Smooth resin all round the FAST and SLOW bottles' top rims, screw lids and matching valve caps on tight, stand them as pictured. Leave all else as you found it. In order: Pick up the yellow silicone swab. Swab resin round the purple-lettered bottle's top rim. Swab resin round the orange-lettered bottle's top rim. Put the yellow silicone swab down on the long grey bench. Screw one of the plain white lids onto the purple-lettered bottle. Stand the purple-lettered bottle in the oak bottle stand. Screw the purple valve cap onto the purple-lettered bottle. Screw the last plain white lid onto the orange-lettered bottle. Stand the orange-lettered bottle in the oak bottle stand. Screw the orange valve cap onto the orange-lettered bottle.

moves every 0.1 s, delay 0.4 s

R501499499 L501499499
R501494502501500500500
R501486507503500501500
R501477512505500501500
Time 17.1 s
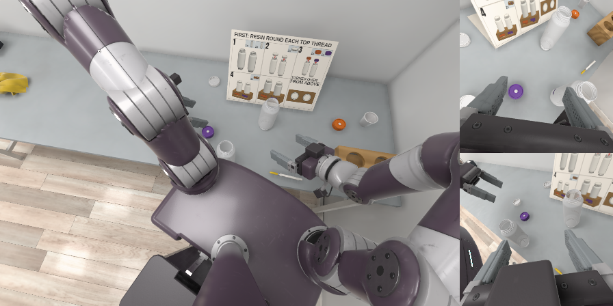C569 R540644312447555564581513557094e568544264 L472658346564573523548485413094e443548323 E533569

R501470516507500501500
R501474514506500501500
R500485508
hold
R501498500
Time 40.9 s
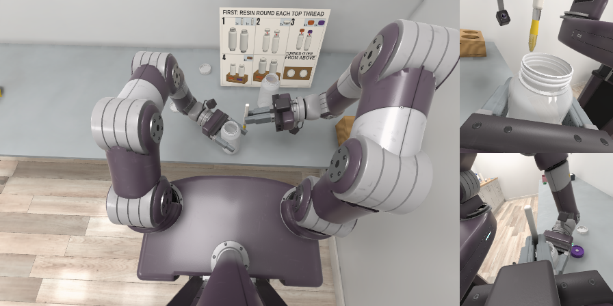C568 R509631332403523496495499600008e559555307 L508664326581517444444500417070e457590334 E502568

hold
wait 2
R500497502500499509500 L499501499
R500496505500499517500 L499502499
R503500505501499521500 L500503500
R505503502502499521500 L500504500
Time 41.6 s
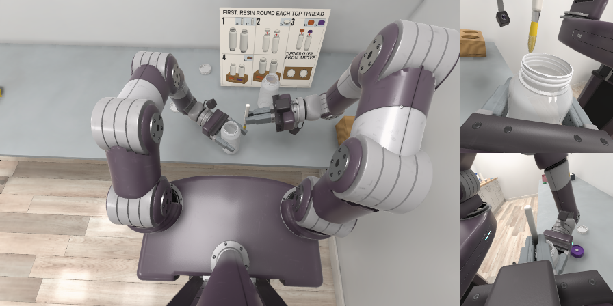C568 R510631332403523496495499600008e559556307 L508664326581517444444500417070e457590334 E502568

R506504500502499521500
R505503499501500519500
R502501500500500512500
R498500500
R496499499
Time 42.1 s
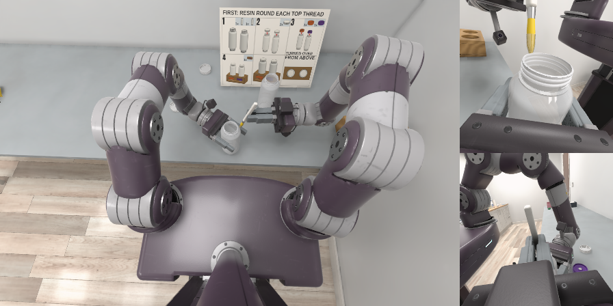C568 R511632334401492493493496600008e563569318 L507665327581517444444500417071e457591335 E502568

R496499499
hold
hold
R497500503495502500500
R497501507490504500500
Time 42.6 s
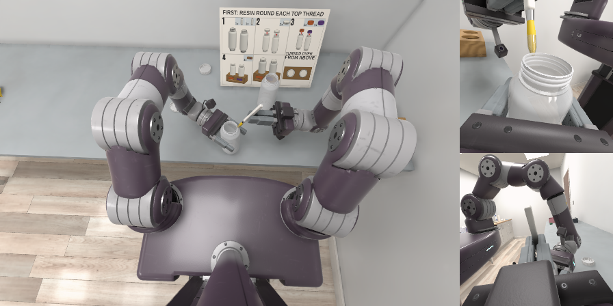C568 R512632334403479492494494600008e565579323 L507665327581517444444500417070e457591335 E502568

R496501509488505499500
R496500509488505498500
R495500509489506497500
R495500509489506497500
R494499509489506496500
R493499509490506495500
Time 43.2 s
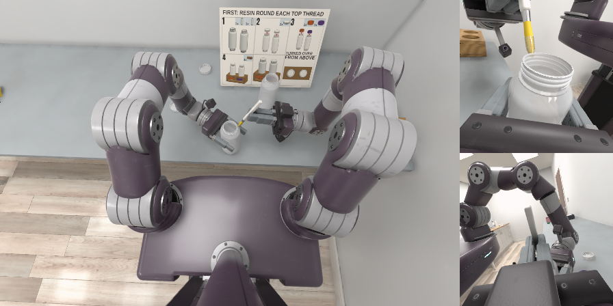C568 R512633336402479499498506600008e565579323 L507664327581517445444500417070e457591335 E502568

R493499508491505494500
R493499508491504494500
R492499507491504494500
R492499506491504493500
R492500506492504492500
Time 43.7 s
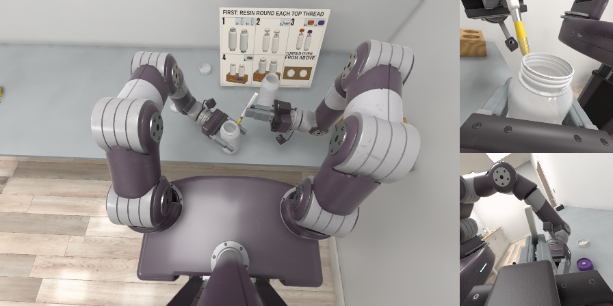C568 R510633341402488513509527596008e564574321 L507665327581517445444500417070e457591335 E502568

R491500505493503492500
R491499505494502492500
R490499504494502492500
R490500503495502492500
R490500502495501491500
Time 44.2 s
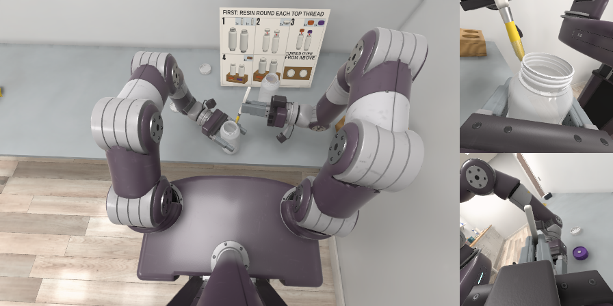C568 R507633344402503520520538590008e561565317 L507665327581517445444500417070e457591335 E502568

R490500501496500491500
R489500501497500492500
R489500500498500492500
R489500499498499492500
R489500498498499492500
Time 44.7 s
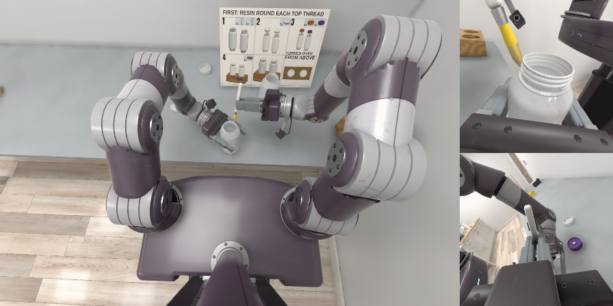C568 R503633347405521522529542586008e556556312 L507665327581517445444500417070e457591334 E502568

R489500497499498493500
R489500496500498493500
R489500496500497494500
R489500495500497495500
R489500494501496495500
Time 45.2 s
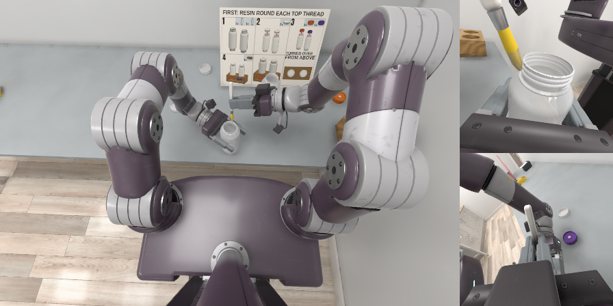C568 R498633348410539521536537586008e550550306 L507665327582517445444500417070e457591334 E502568

R489500493501495494500
R490500492501495495500
R490500491501495496500
R490500490501494497500
R491501490501494498500
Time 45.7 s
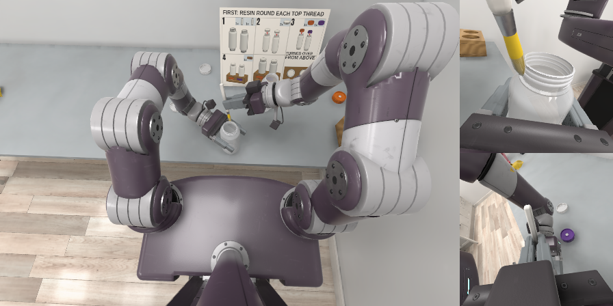C568 R494633347415550518535528589008e546546302 L507665327582517445444501417070e457591334 E502568

R492501489501493497500
R493501488501493497500
R493501487501492498500
R493501486500492499500
R493501486500492499500
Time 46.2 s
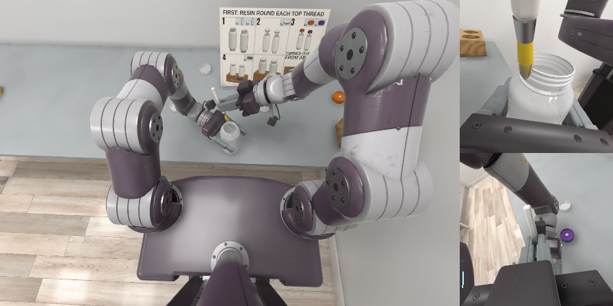C568 R490633345419556514529519594008e543544299 L507665326582518445444501417071e457590334 E502568

R494501486500492499500
R496501485500492499500
R497501484500491500500
R497501484500491500500
R498502484500491500500
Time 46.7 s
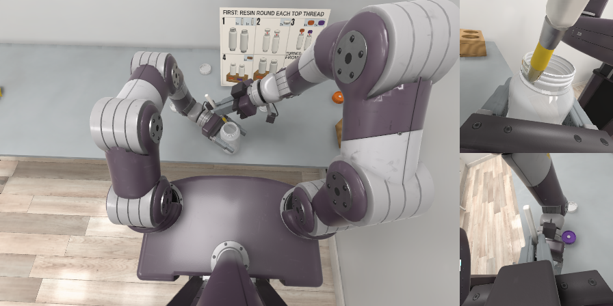C568 R487633341421561507515507599008e541542297 L507665326582518445444501417071e457590334 E502568

R499502484500491500500 L500502503498501500500
R501502484500491500500
R502501485500491499500
R503501485500491499500
R503501485500492499500
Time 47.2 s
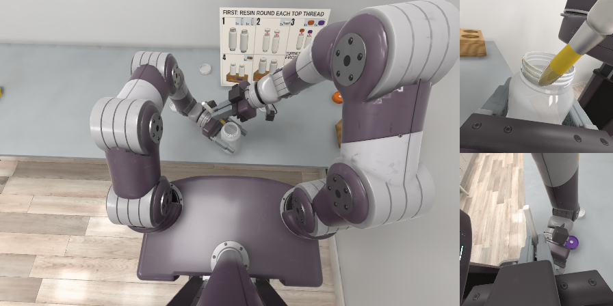C568 R486633336421561501499497600009e541542296 L508665326582518445444501417071e458590334 E502568

R504501489498495499500
R503501493
hold
hold
hold
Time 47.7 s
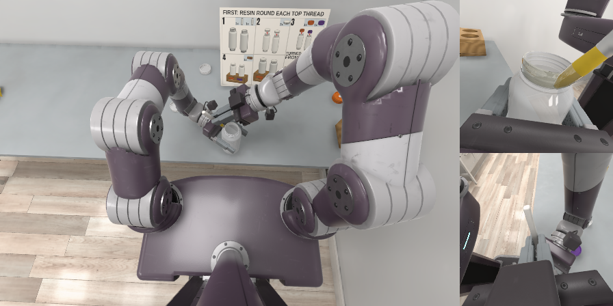C568 R486633332420560493483489598008e541543296 L508665326581518445444500417071e458590334 E502568

hold
R505500492499497498500
R506500488501494499500
R507499487501493499500
R507499488501492500500
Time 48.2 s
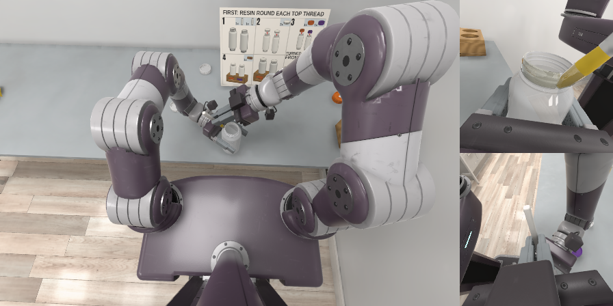C568 R486633331420560492482489598008e541543296 L508665326581518445444500417071e458590334 E502568

R508500490501492500500
R507500492502493500500
R506501493501496499500
hold
hold
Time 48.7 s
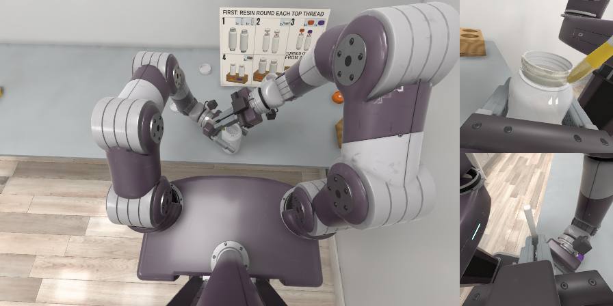C568 R488633327419557486472483594008e541543296 L508665326581518444444500417071e458590334 E502568

hold
hold
hold
hold
hold
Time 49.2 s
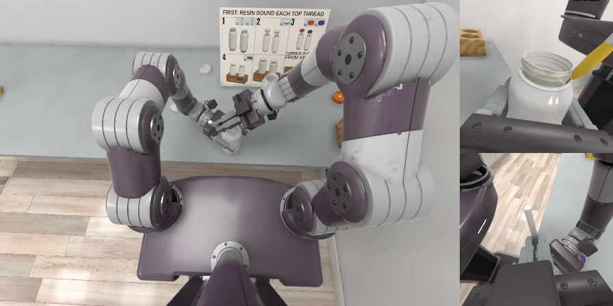C568 R489633326419556483467481592008e542544297 L508665327581517444444499417070e458591334 E502568

hold
hold
hold
R502499499
R501498498500500499500
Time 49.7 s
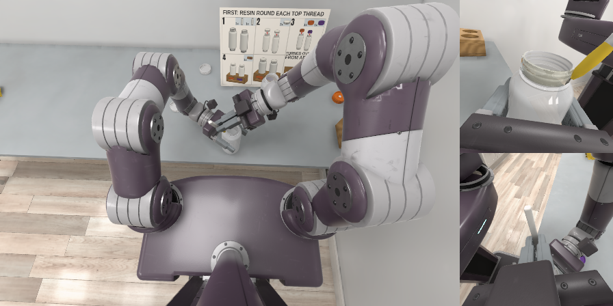C568 R489633325419556483467481592008e542544297 L508665327581517444444499417070e458591334 E502568

R500495496500501501500
R501487498497504505500
R506479501494509507500
R521476508492516503500
R536477514490523497500
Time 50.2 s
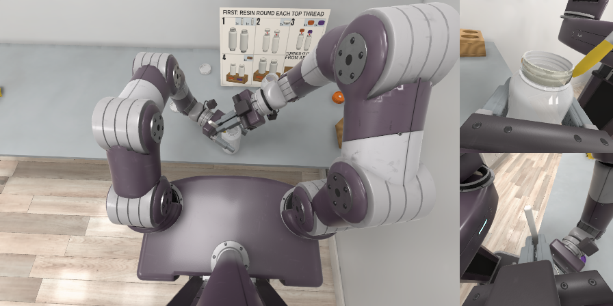C568 R489633325419557483467481592008e542543297 L508665327581517444444499417070e458591334 E502568

R550485518490528491500e514479472 Le500499499
R559493522492530487500
R563501526493530486500
R564507528494530487500
R564511529495530488500
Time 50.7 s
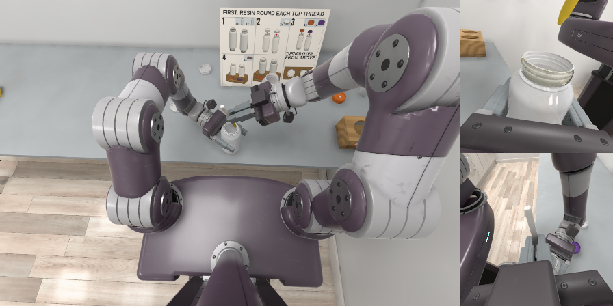C568 R500622329415553499495493600008e547539289 L508665327581516444443500418070e457592334 E502568

R563513530496529490500
R563515531498529492500
R563517532499528493500
R562518531500528493500
R563519531501528494500
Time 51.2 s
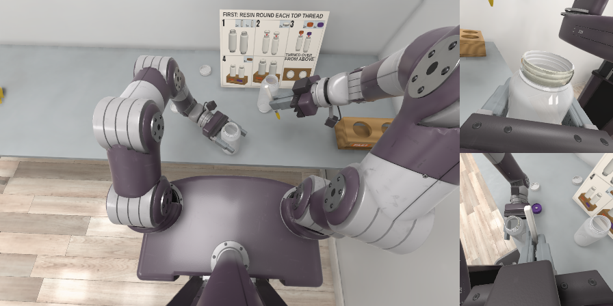C568 R533626343437570533546499589008e552535280 L507667327581517444444500417070e457593334 E502568

R563519531502527495500
R562519531503526496500
R561519531505526497500
R561519530506526497500
R562519530506526498500
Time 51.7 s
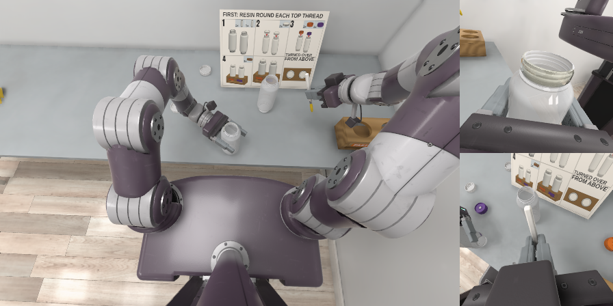C568 R562634358463575555580495560008e561539288 L507667327581517444444500417070e457593334 E502568

R562519529507526498500e522529521
R562518529509525499500e521530522
R562517529510525499500
R562516528511525499500
R562516527512525499500
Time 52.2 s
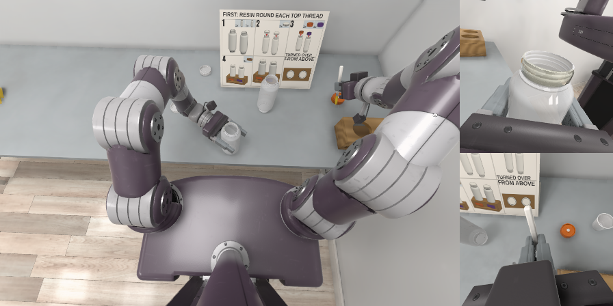C568 R598645376497570572598490515008e572550299 L507667327581517444444500417070e457593334 E502568

R562514526513524499500
R560513525514523499500
R549510520513519499500
R536507514510515500500
R519502507506509500500
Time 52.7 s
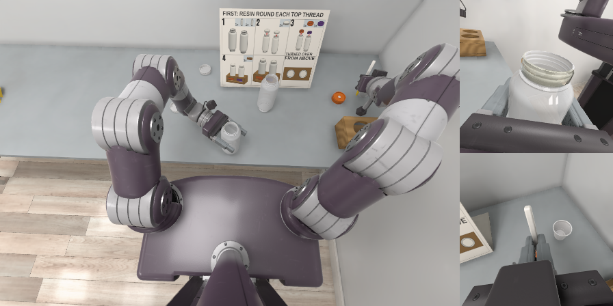C568 R630654392529555578595492470008e583567310 L507666327581517444444499417070e457592334 E502568

hold
R499499500
hold
hold
hold
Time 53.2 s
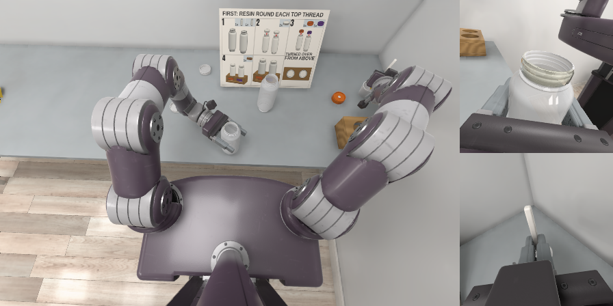C568 R649658400548543577585500447008e589585316 L507666326581517444444499417070e457592334 E502568

hold
hold
hold
R502500504
R505502509
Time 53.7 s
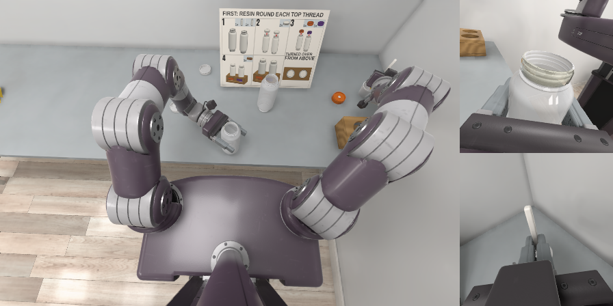C568 R649658400549542576584500446008e589586316 L507666327581517444443499417070e457592334 E502568

R507509514499500499500
R508515514
R505522510
R502527504500499500500
R500526499
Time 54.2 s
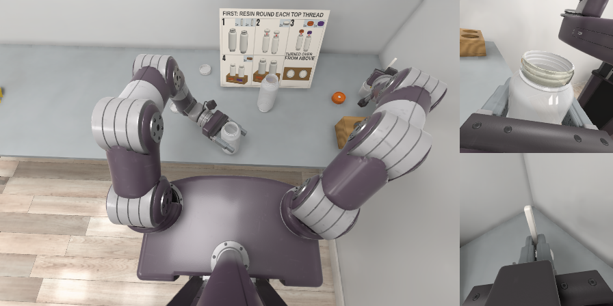C568 R651658402549542576584500446008e590587318 L507666327581517444444500417070e457592334 E502568

R499522498
R499515498
R498508499
R499502499
hold
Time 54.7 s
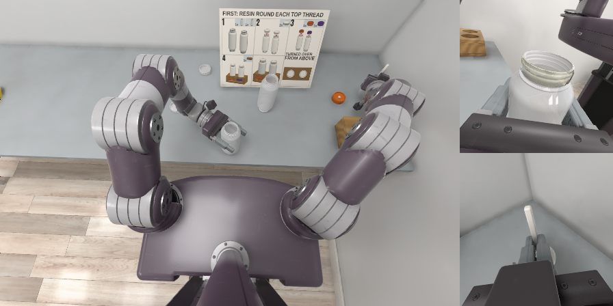C568 R653670407548543576585499447008e592600321 L507666326581517444444499417070e457592334 E502568

hold
R499494499
R499486499
R499474500
R497466499
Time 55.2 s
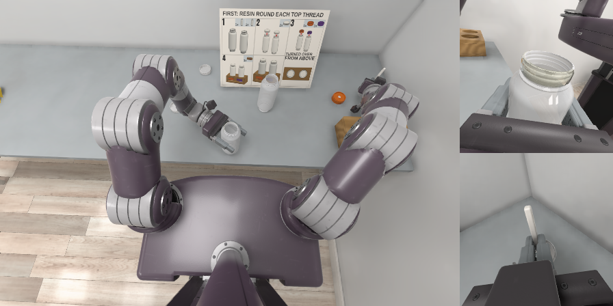C568 R653675406548543577585499447008e593604321 L507666327581517444444500417070e457592334 E502568

R488466495498496501500
R475471490496490502500
R458477483493483502500
R444484477491477503500
R435487473491473504500
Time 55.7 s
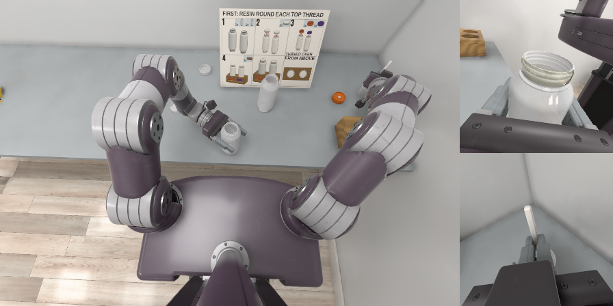C568 R652664406548543577585499448008e592596320 L507666326581517444443500418070e457592334 E502568

R432488472492471504500
R432489471493470504500
R432489470494470505500
R432488469496470505500
R432487469497470505500
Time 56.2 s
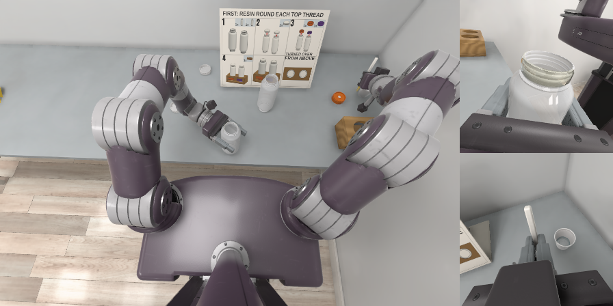C568 R628654395518555582598497480008e588573313 L507666327581517444443500418070e457592334 E502568

R434486469498470505500
R433486468499470505500
R434485468501470506500
R434484467502470507500
R434484466503470507500
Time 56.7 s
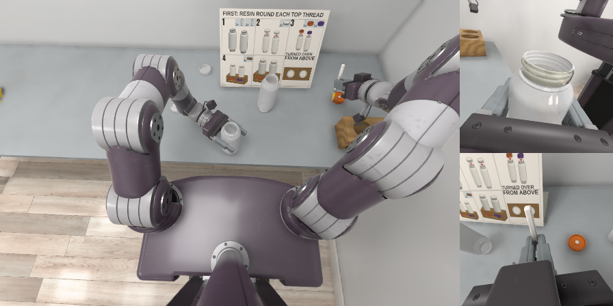C568 R594648380474561575595503531008e583559306 L507666327581517444443500418070e457592334 E502568

R435484466504471508500
R436484466505472509500
R436484466505472510500
R437483466506472511500
R438483465507473511500
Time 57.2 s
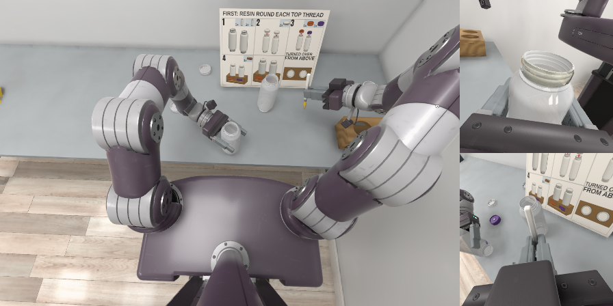C568 R563642365438556555571508570008e576552303 L507666327581517444443500418070e457592334 E502568

R439483465508474512500
R442484466508476513500
R452490472507480512500
R464498479505485509500
R480503488503492505500
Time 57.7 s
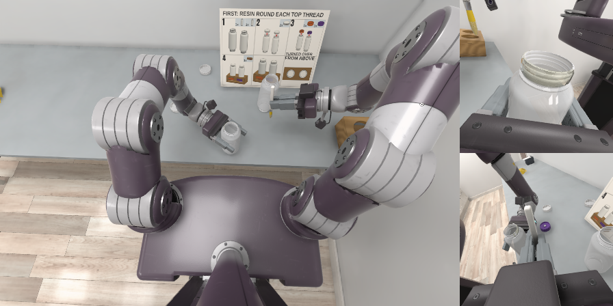C568 R527633346410538519523507597008e568551305 L507666327581517444443500418070e457592334 E502568

R491505495501497502500
R498504498
hold
hold
hold
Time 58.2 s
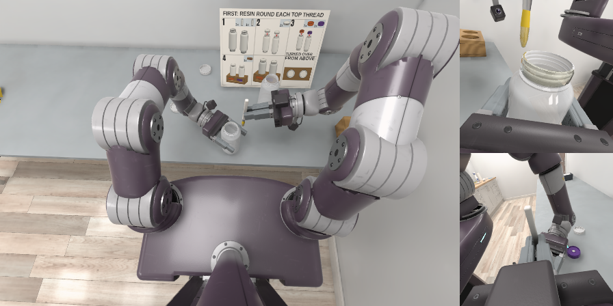C568 R509631335403523496496500600008e559554311 L508666327581516444444500417070e458592334 E502568

R496499512493506504500
R493499524485511508500
R496501520483512511500
R501503510485512511500
R504503504485511510500
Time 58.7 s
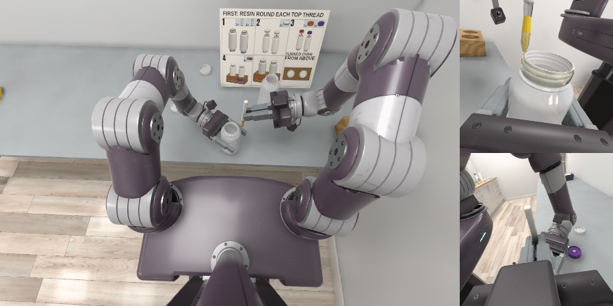C568 R508632336403523497497500600008e559555312 L507666327581517444444500417070e457592334 E502568

R503502502486510509500
R501501500491506506500
R498500498
hold
L500502500
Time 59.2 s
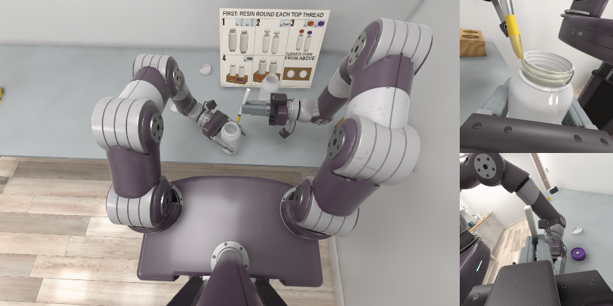C568 R507633343401506512514530594008e561563319 L507666327581517444444500417070e457592334 E502568

hold
hold
hold
R498500497500499501500
R500500495503498504500
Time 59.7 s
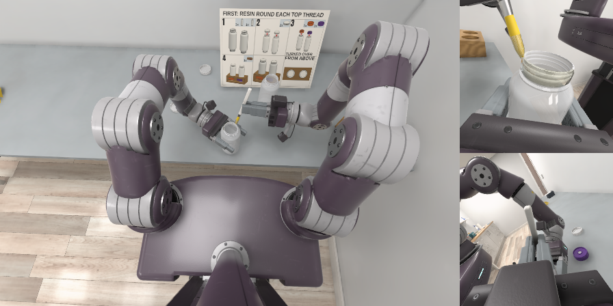C568 R508633343401504517517535592008e562564320 L507666327581516444444500417070e457592334 E502568

R502500492506497506500
R503500490508496507500
R503500489508494506500
R503500489509494505500
R502500488509494504500
